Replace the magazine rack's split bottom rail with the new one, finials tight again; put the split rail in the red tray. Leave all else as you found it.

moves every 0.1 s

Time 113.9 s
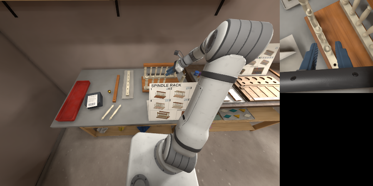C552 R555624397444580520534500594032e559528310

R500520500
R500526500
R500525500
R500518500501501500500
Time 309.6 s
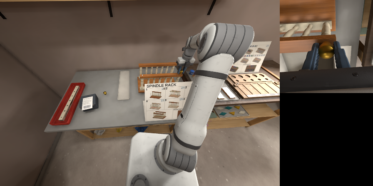C552 R584624400501600501600499499026e557531316

R500499500500556501500
R500499500500556501500
R500499500500555501500
R500499500501555501500
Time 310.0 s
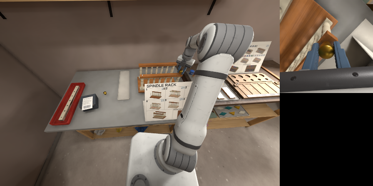C552 R584624400501600500566500425026e557531317

R500499500501556501500
R500499500501556501500
R500499500501555500500
R500499500501555500500
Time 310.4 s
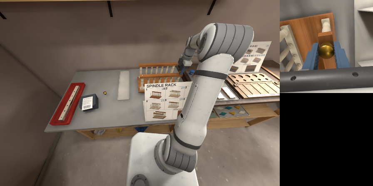C552 R584624400500600500489500401026e558531316

R500499500501556500500
R500499500501556500500
R500499500500555500500
R500499500500555500500
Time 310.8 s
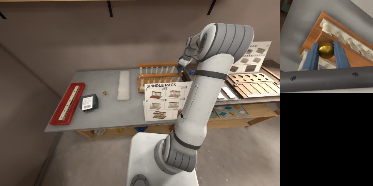C552 R584624400500600500419500442026e558531317

R500499500500555500500
R500499500500552500500
R500499500500533500500
hold
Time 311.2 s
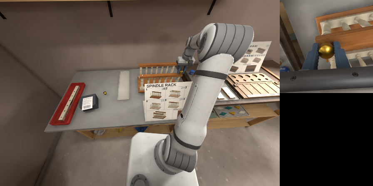C552 R584624400500600501400500507026e558531316

hold
hold
R500499500500477500510
R500499500501454500500
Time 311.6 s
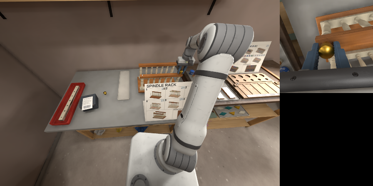C552 R584624400500600500400500495026e558531317

R500499500501445500500
R500500499500444500500
R500500499500444499500
R500500500500445499500
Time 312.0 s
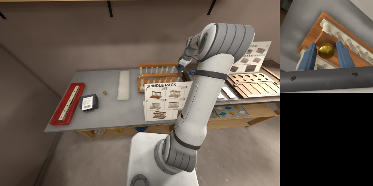C552 R584624400500600501437501423036e557531316

R499500500500445500500
R500500500500445500500
R500500500500445500500
R500499500500444500500
